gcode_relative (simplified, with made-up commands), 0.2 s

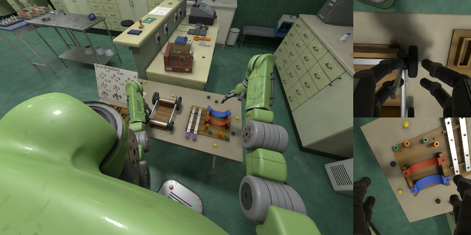R 657 -34 270, 0 0 -100, 8 100 0, 126, tips 18 -74 147, 18 74 147, -18 74 147, -18 -74 147. L 408 491 98, 0 0 -100, -25 97 0, 27, tips 18 22 146, 18 -22 147, -18 -21 147, -18 22 147. Base. Head 30 55. Camera 96 38 798, 49 28 -83, 50 -86 0

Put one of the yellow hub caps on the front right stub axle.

T2 G91 G1 X12.9 Y-8.3 Z6.0 A-0.2 B-0.6 C0.0 S32.7
